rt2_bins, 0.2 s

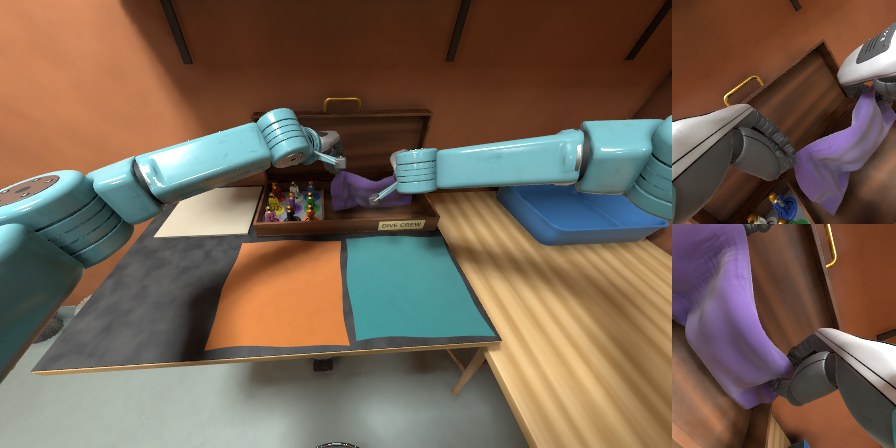R 683 -211 103, 37 -39 -84, 93 7 37, 0, tips 16 41 122, 21 55 125, 4 57 124. L 686 -31 145, 31 -24 -92, -88 28 -38, 0, tips 15 -43 122, 21 -55 125, 5 -53 123. Base. Head -3 43. Camera 185 -4 426, 73 -4 -68, -5 -100 0

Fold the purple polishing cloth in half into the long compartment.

0 127 128 126 128 129 128 255 128 128 128 128 128 128 128 128 128 126 128 126 128 130 128 254 128 128 128 128 128 128 128 128 128 128 128 128 128 128
